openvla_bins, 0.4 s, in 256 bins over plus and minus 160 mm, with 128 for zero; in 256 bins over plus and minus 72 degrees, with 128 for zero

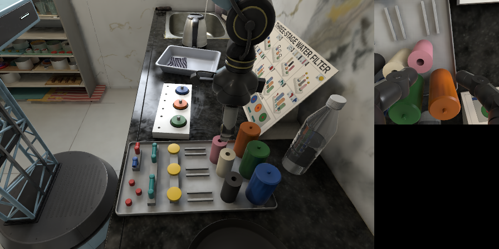R 107 -1 564, -2 70 71, 16 -70 70, 53, tips 0 -39 176, 30 125 157, 0 37 178, -30 125 157. Base. Camera 516, 3 -72 -69

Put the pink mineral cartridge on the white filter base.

125 133 125 129 91 93 89 128 128 128 128 128 128 128 128 128 128 128 128 128 128 128
